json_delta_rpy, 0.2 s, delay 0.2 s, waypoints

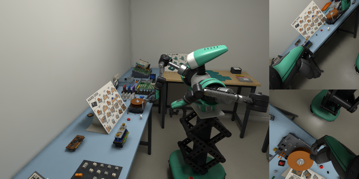R 458 -96 112, 82 -20 -54, -52 14 -84, 12, tips 15 33 125, 24 61 126, 6 61 126, -10 41 61, -22 39 56. L 331 399 221, -1 0 -100, -86 50 1, 38, tips 15 -10 125, 15 -83 126, 6 -43 74, -10 -40 66, -22 -39 59. Base. Camera 591 1297 762, -1 -93 -37, -100 2 -2

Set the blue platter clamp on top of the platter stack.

{"right": {"position": {"x": -8.9, "y": 2.8, "z": 3.7}, "rotation": {"roll": 0.0, "pitch": 0.1, "yaw": 0.0}, "grip": 0.14, "thumb": {"thumb_x": 0.1, "thumb_y": 0.1, "thumb_z": 0.0}, "index": {"index_x": -0.1, "index_y": -0.2, "index_z": 0.1}, "middle": {"middle_x": 0.0, "middle_y": -0.4, "middle_z": 0.1}, "ring": {"ring_x": 0.0, "ring_y": -0.5, "ring_z": 4.0}, "little": {"little_x": 0.9, "little_y": -0.8, "little_z": 3.2}}, "left": {"position": {"x": -0.4, "y": -0.6, "z": 0.5}, "rotation": {"roll": -0.1, "pitch": 0.3, "yaw": 0.0}, "grip": 0.41, "thumb": {"thumb_x": 0.0, "thumb_y": -0.1, "thumb_z": 0.0}, "index": {"index_x": 0.0, "index_y": -0.4, "index_z": 0.0}, "middle": {"middle_x": 0.0, "middle_y": -0.1, "middle_z": -0.5}, "ring": {"ring_x": -0.1, "ring_y": -0.1, "ring_z": 0.0}, "little": {"little_x": 0.2, "little_y": 0.1, "little_z": 0.1}}, "base": {"forward": 0.2, "left": -0.2, "turn_left": 0.0}}
